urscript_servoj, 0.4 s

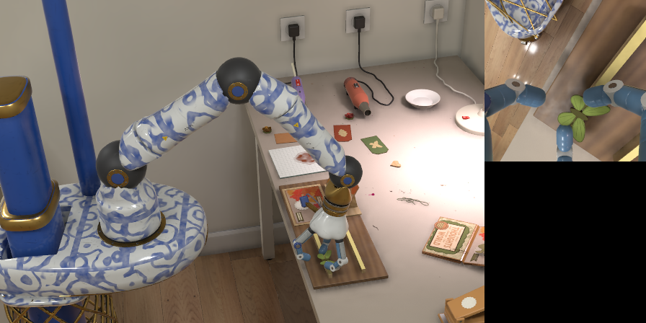R joints 2 48 1 96 -4 51 -8, 493 -21 37, -25 -4 -97, 95 17 -25, 43, tips 0 -30 132, 25 14 132, -25 14 132. Torso joints 498. Base. Camera 400 -1491 1292, -4 84 -55, 100 1 -6
servoj([0.0278, 0.8303, 0.0097, 1.6732, -0.0683, 0.8879, -0.1428])
rq_move(179)
set_thumb([0.000, -0.030, 0.132])
set_index([0.025, 0.014, 0.132])
set_middle([-0.025, 0.014, 0.132])
set_torso([0.498])
set_base([0.000, 0.000, 0.0000])

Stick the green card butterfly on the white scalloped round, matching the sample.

servoj([-0.0853, 0.8087, 0.0299, 1.7066, -0.0456, 0.8795, -0.0299])
rq_move(182)
set_thumb([0.000, -0.031, 0.132])
set_index([0.024, 0.013, 0.132])
set_middle([-0.024, 0.014, 0.131])
